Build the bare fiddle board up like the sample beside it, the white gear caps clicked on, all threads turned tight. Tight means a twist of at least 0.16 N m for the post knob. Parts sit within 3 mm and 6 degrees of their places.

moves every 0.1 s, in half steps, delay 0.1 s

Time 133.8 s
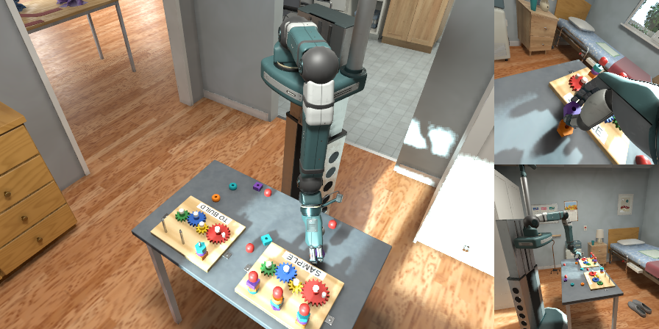C542 R555740407524597494474500403027t515524624i521566625m504567625e547604455

R383484519500524500500
R383482519500526500500
R385482520500526500500
R385482520502524501500
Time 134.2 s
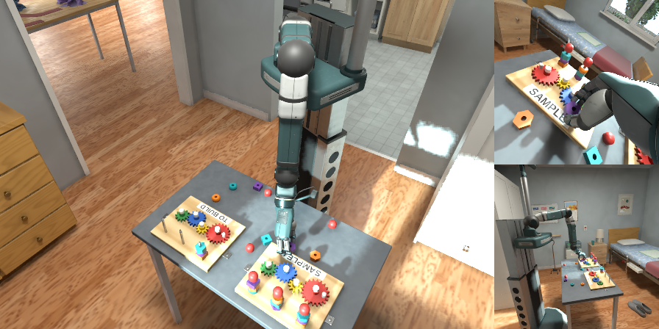C542 R531736411523597489457500410027t515524624i521566625m504567625e532599456

R384482517502524501500
R383482519500526500500
R382482521500526500500
R382480521499524502500
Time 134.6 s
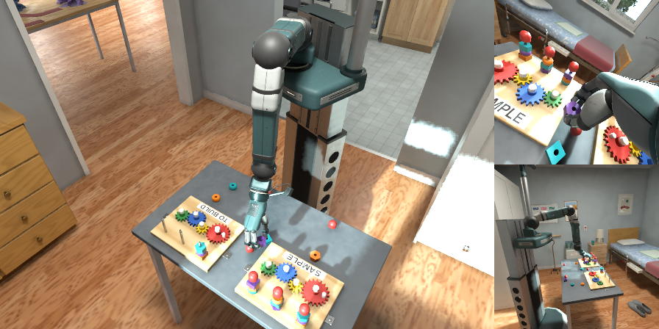C542 R507732414520597486441500419027t515524624i521566625m504567625e517595460

R383482519499524502500
R385482520500524500500
R385482520502522501500
R385480520502522501500
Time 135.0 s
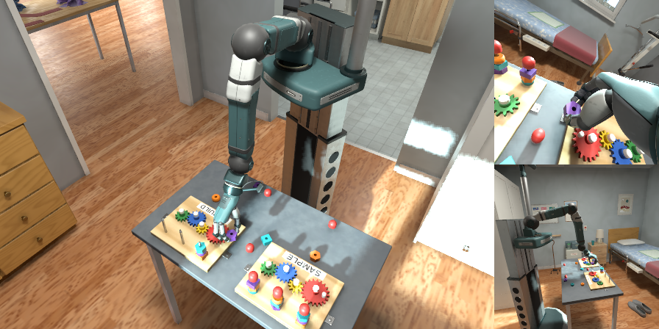C542 R484728417518597482428500431027t515524624i521566625m504567625e504593466

R384482521500522500500
R384482521499522502500
R386482520499520502500
R396486518500516500500
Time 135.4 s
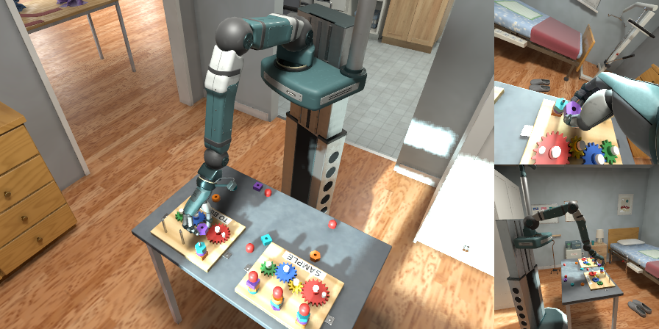C542 R460725421514597480418500443027t515524624i521566625m504567625e492591473

R415494515500514500500t500513497
R442508512500510500500
R468518508
hold
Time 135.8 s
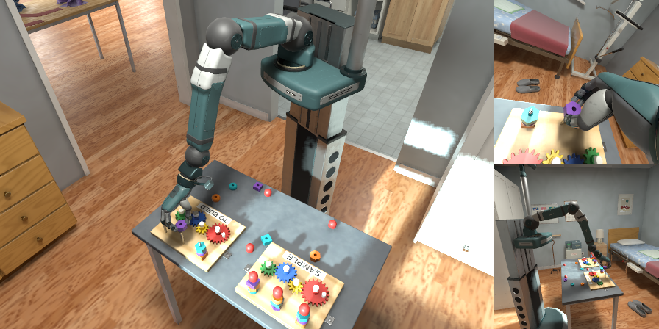C542 R445725423513597479413501450027t515524624i521566625m504567625e486593478

R497504503
R499500502499500502500
hold
hold
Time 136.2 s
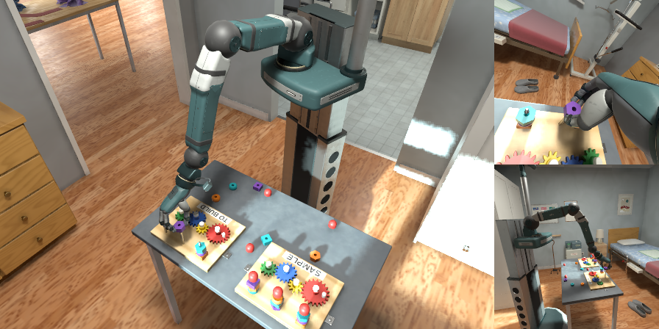C542 R444726423512597479413500450027t515524624i521566625m504567625e485595478

R500504500
R502508501
R502514501
R500522500
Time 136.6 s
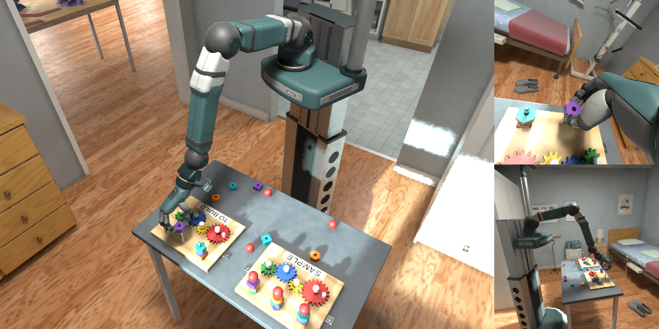C542 R444727423512597479413500450027t515524624i521566625m504567625e484596478

R500526500
R500524500
R500514500
hold
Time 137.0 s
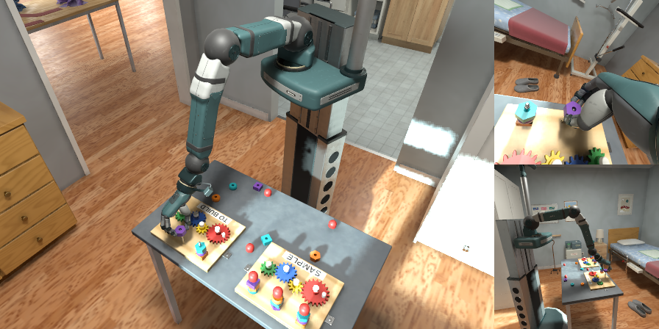C542 R444732423512597479413500450027t515524624i521566625m504567625e484600477

hold
hold
R499524502496506498500
R499550502493510495500
R499564502492512494500
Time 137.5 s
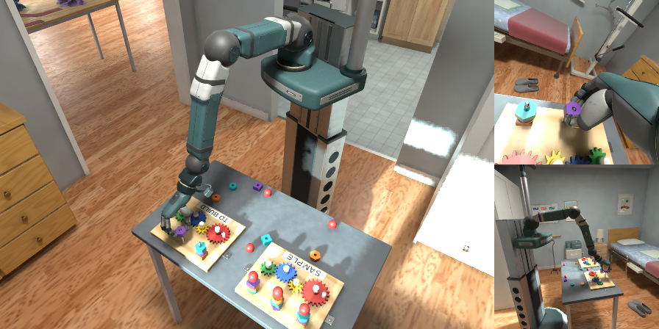C542 R444734423512597478413500451027t515524624i521566625m504567625e483602477

R499560502491512496500
R501542503
R501524503
R500512500
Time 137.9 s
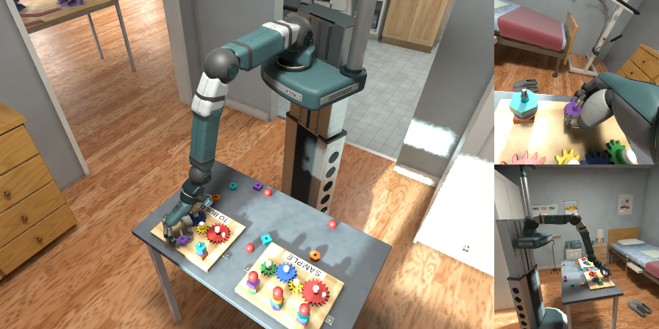C542 R444745423513595471409500458027t514525624i521566625m504567625e483614477

R500504500
hold
hold
R500502500t501509498i500493498
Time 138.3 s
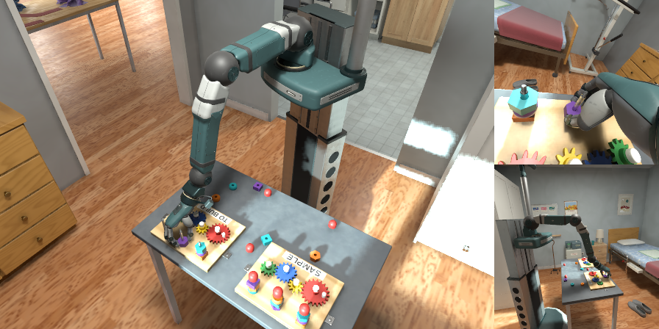C542 R444747423513595471409500458027t514525624i521566625m504567625e482615477

Rt500503500i500498500m500498500
Rt500499500i500501500m500501500
R500498500t500497500i500504500m500504500
R500486500t500496500i500505500m500506500
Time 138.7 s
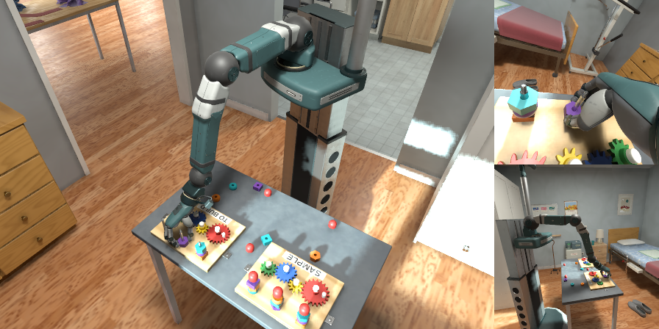C542 R444747423513595471409500458029t514523624i521567626m504567626e483616477

R500466500t500486500i500516500m500516500
R500440500t501489500i500513500m500513500
R501424503t501493500
R507426509m500502500
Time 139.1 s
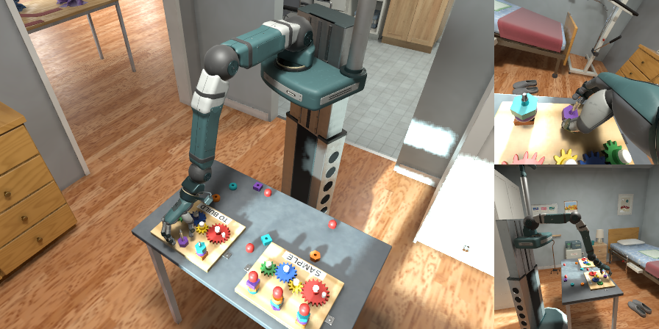C542 R444740423513595471409500458053t514513625i521580626m504581626e483609477

R512440518
R521460533502498501500
R529476548504496502500
R542494569507494503500
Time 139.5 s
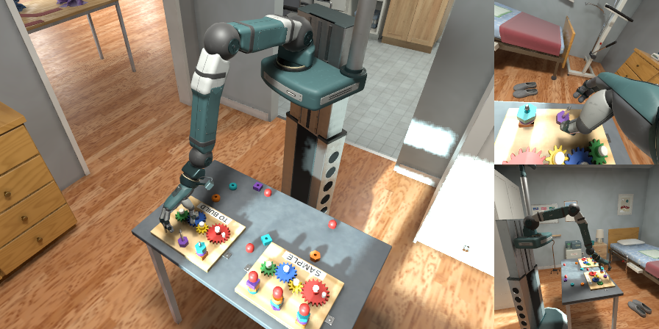C542 R446727427513595472409499458057t515511624i521583626m504583626e484595479

R551506583508492506500
R554518591510490507500
R556526592512488507500
R555530594514486508500
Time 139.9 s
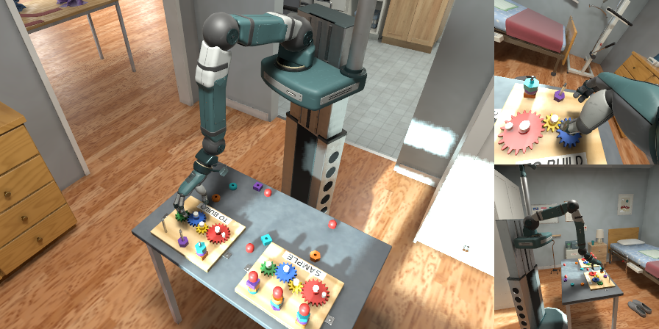C542 R455728444510597478412498453056t515511624i521583626m504583626e483591481

R557530595514486508500
R558530593515488506500
R555530594515490506500
R555530594513490506500
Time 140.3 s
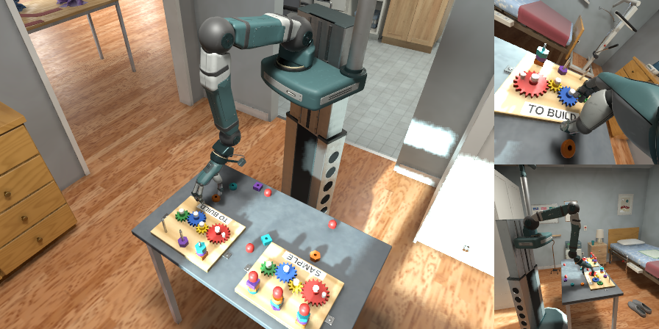C542 R467734464505599488417498445056t515511624i521583626m504583626e479595483

R555530594513492506500
R552528590511496505500
R549526582509500504500
R536520562
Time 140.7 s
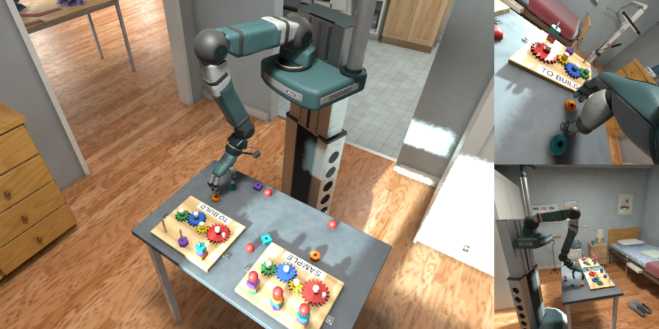C542 R478740484501600497420499440056t515511624i521583626m504583626e474605486

R522514540504502502500
R511506520
hold
R499500502
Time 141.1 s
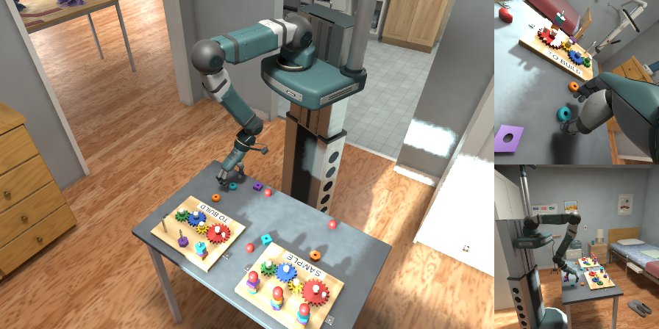C542 R484743493500600500419500441056t515511624i521583626m504583626e471612489

hold
R500502500t500506500i500495500m500494500
R498514499
R498528499i500495500m500494500
R500536500t500504500i500495500m500494500
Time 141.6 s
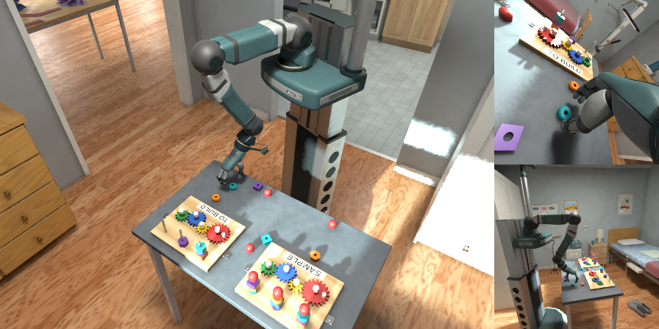C542 R483744494500600500419500441049t515515624i521579626m504579626e471613489

R500534500t500504500i500494500m500494500
R500526500t500504500i500494500m500494500
R500516500t500504500i500494500m500494500
Rt500504500i500494500m500494500
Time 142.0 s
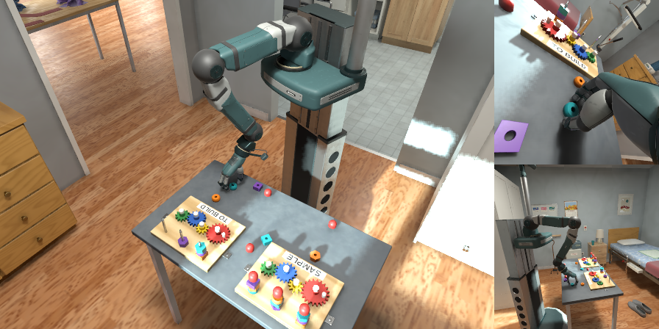C542 R483751494500600500419500441038t515519624i521573626m504572626e471620489

R500502500t500504500i500494500m500494500
Rt500505500i500494500m500494500
Rt499500500i500494500m500499500
Rt500505499i500497499m500498499
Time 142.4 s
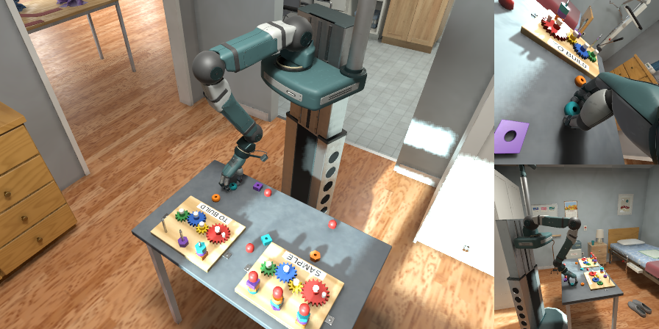C542 R483752493500600500419500441029t515522625i521567626m504565626e471621489

Rt501511498i500495498m501497498
Rt502516496i500493497m501496498
R500498500
R500488500t501515497i499491498m500494498
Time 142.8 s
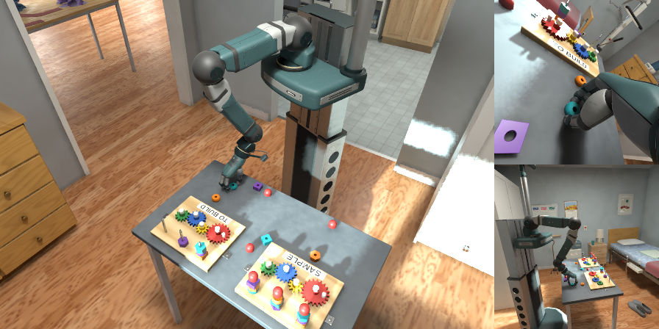C542 R483752493500600500419500441027t515523624i521565625m504565625e471621489

R497474497t501514497
R485462485
R469456471500498500500
R451458452500496500500
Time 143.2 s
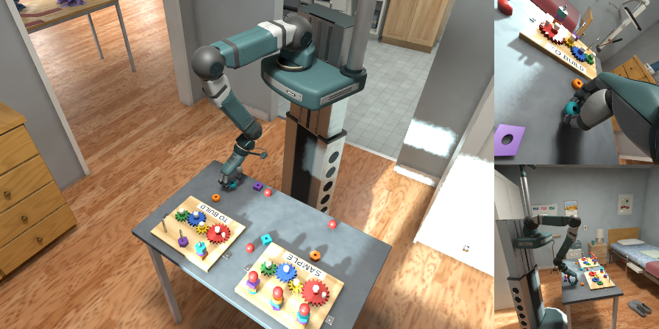C542 R482747492500600500419500441026t516524624i521565626m504565625e471615489

R437462435500494500500
R428468425
R424470423500496500500
R424470423500496500500
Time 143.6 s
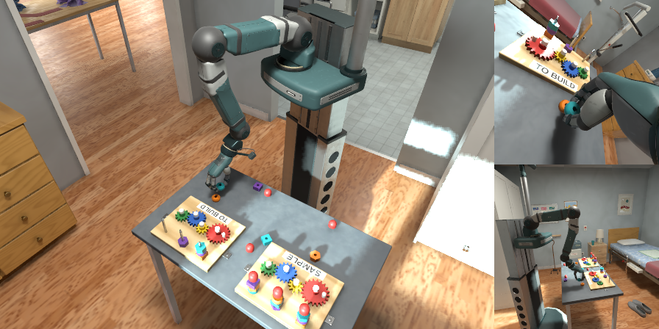C542 R470739480500600500421500438026t516524624i521565626m504565625e474601488

R424470423500496500500
R424472423
R426472424500498500500
R424470423500498500500
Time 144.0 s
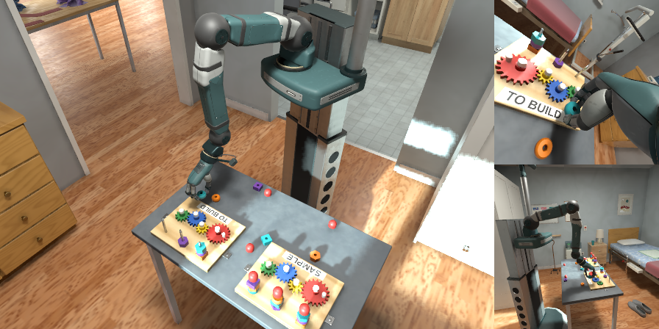C542 R454734464500600500423500436026t516524624i521565626m504565625e477593487

R424470423499498502500
R423470425499498502500
R427472427
R435478434500498500500
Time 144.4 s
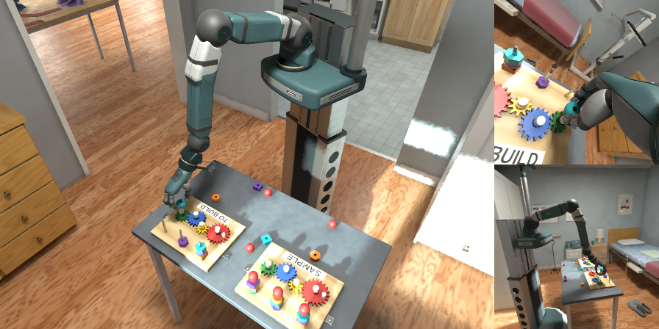C542 R439727448500600500424500435026t516524624i521565626m504565625e478591487

R446488444
R464504463
R482514481
R493512495
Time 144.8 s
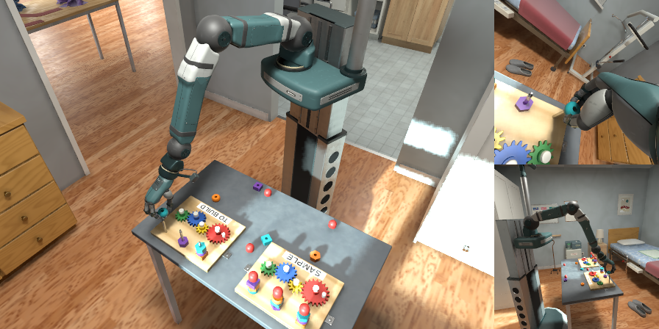C542 R427725436501600500425501434026t516524624i521565626m504565625e478595485

hold
R500500500499500502500
hold
Rt500514497i500490497
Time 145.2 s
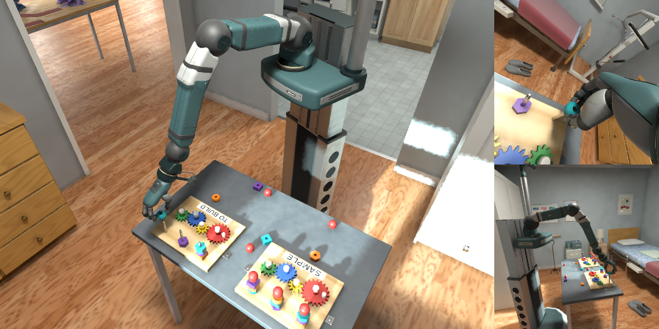C542 R426726435500600500425500434026t516524624i521565626m504565625e477597485

hold
R501502503
R499506502
R500516500
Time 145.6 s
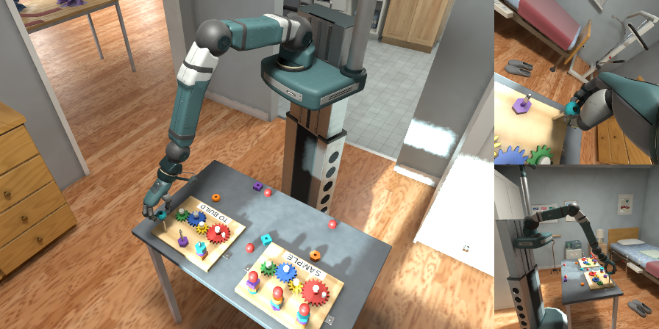C542 R426727435500600500425500434026t515524624i521565626m504565625e477597485

R500524500
R500526500
R500522500
R502514501
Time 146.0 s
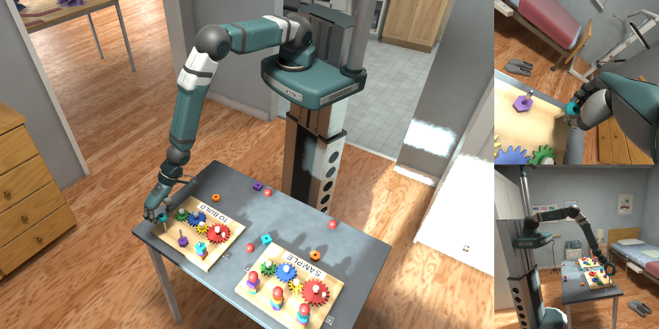C542 R426731435500600500425500434026t515524624i521565625m504565625e477601484

R500506500
hold
hold
R500524500
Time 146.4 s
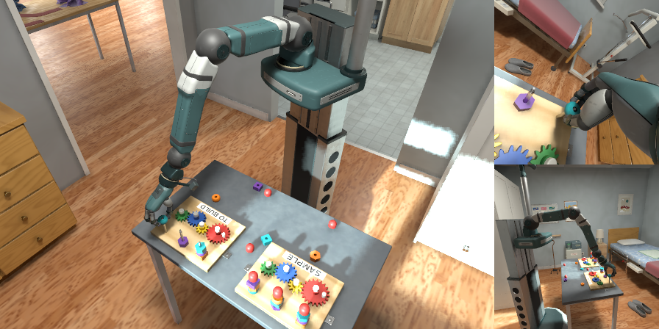C542 R426733435500600500425500434026t515524624i521565625m504565625e477602484

R500548500
R500562500
R500560500
R500544500
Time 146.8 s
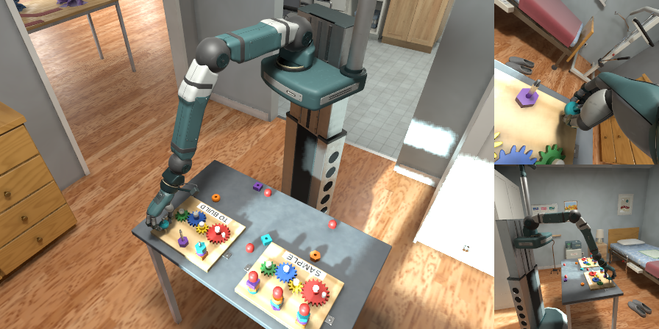C542 R426741435500600500425500434026t515524624i521565625m504565625e476610484

R500524500
R500508500
hold
hold
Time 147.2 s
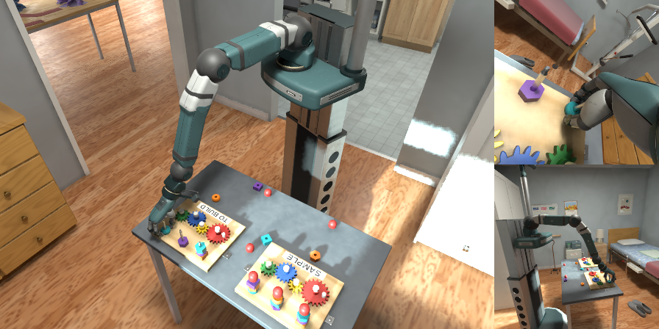C542 R426747435500600500425500434026t515524624i521565625m504565625e476616483

R500500500t501507499i500495499m500497500
R500502500t500501500i500499500m500499500
Rt500498500i500502500m500502500
R500498500t500496500i500504500m500504500
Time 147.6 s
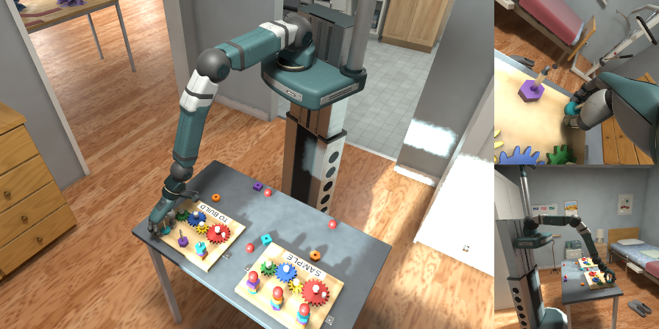C542 R426748435500600500425500434028t515522625i522565626m504565626e476617483

R500486500t500491499i500513499m500512499
R500466500t500486499i500517499m500517499
R502440501t500492500i500513500m500513500
R502420501
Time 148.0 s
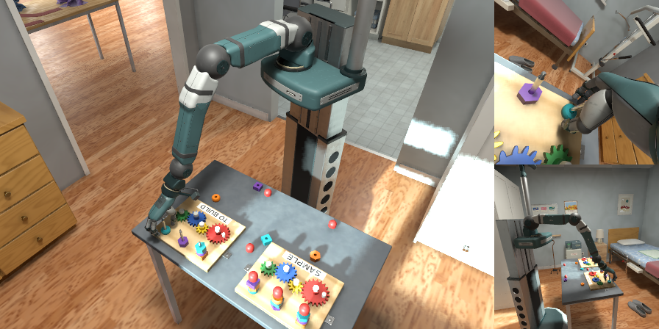C542 R426743435500600500425500434052t515512624i522580625m504579625e476613483

R512424498500498500500i499501500
R524440495502494501500t500501500
R546456489502490501500
R569470486502486501500
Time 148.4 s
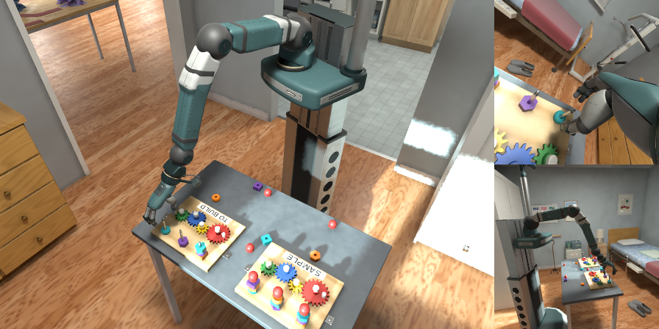C542 R430728435499600500427499432056t515511624i521582625m504582626e478599484

R590486483504482502500
R604500482504476502500
R612510479503474503500
R614516478502472505500
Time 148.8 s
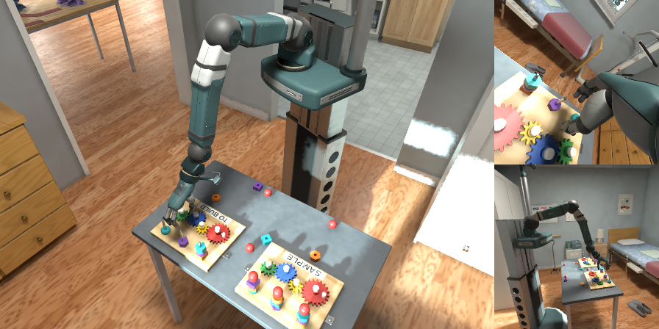C542 R449726432497600502437500422056t515511624i521582625m504582626e485591479

R615518476502470505500
R615518476505468504500
R617518477504468506500
R616518479502466505500
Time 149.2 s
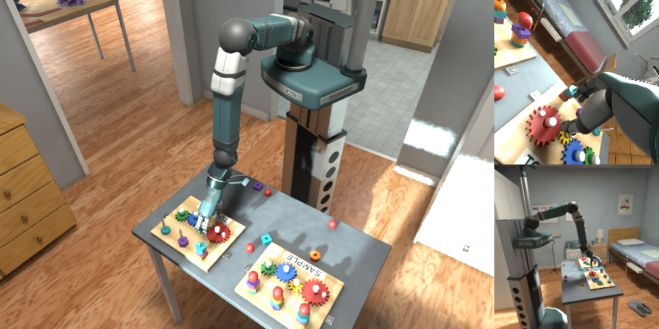C542 R472730427492600503456499410056t515511624i521582625m504582626e495591471

R616518479502466505500
R617518477502466505500
R617518477501464507500
R616518479501464507500
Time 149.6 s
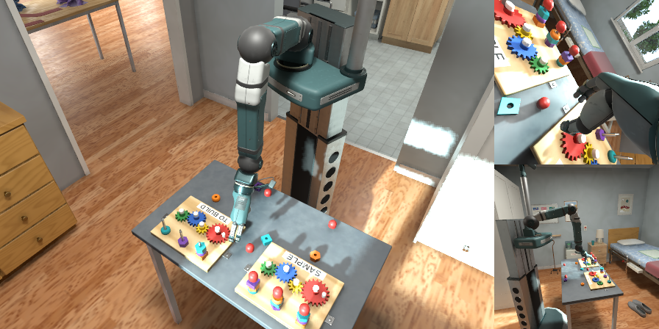C542 R496733423487599502479499402056t515511624i521582625m504582626e508593464

R618518479501464507500
R618518479501464507500
R616518479499464506500
R616518479499466506500
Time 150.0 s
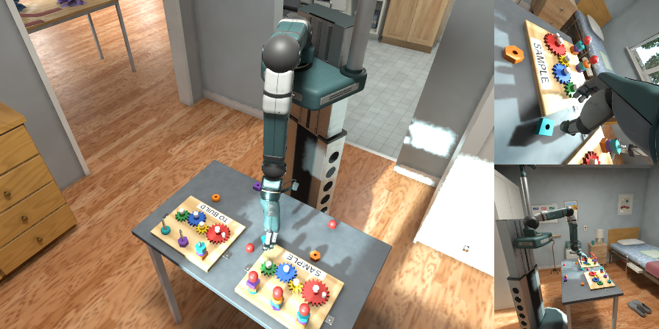C542 R519737419481598498506499400056t515511624i521582625m504582626e523597458

R617518481500466504500
R617518481500466504500
R613518481498470504500
R603516484498472504500
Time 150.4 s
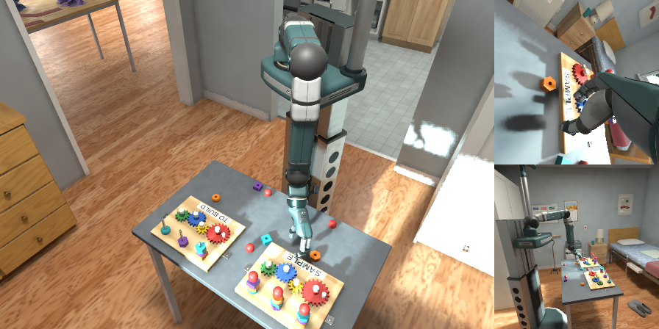C542 R542741415478597493530500405056t515511624i521582625m504582626e539601456

R577510488499480502500
R551506494500488500500
R526502496
hold
